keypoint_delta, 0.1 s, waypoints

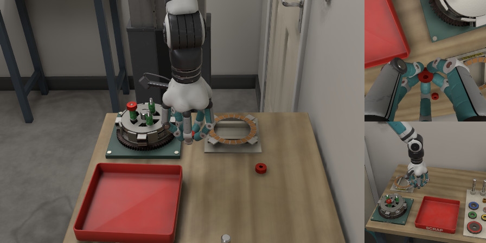R -13 613 780, 0 100 0, 97 0 26, 20, tips 0 -18 146, 17 -6 146, 11 15 146, -10 15 145, -16 -5 146. Base. Camera 1562, -3 59 80, 100 5 0

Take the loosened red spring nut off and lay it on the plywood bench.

R529513470516501507488501492t500515492i480507487m489481488r512484488l519505488 B500500500
